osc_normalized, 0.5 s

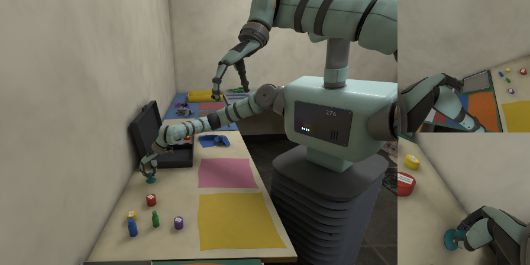R 591 -455 38, 0 0 -100, 92 -38 0, 14, tips 13 25 105, 18 51 105, 4 53 106. L 497 -39 448, 0 0 -100, -100 0 0, 81, tips 13 10 103, 18 -89 104, 3 -90 105. Base. Camera 836 326 548, -51 -77 -38, -82 56 -4

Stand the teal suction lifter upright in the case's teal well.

[-0.006, -0.002, 0.072, 0.000, 0.000, 0.000, 1.00, 0.000, 0.000, 0.000, 0.000, 0.000, 0.000, 0.000, 0.000, 0.000, 0.000, 0.000, 0.000, 0.000, 0.000, 0.000, -1.00, 0.000, 0.000, 0.000, 0.000, 0.000, 0.000, 0.000, 0.000, 0.000, 0.000, 0.000, 0.000]
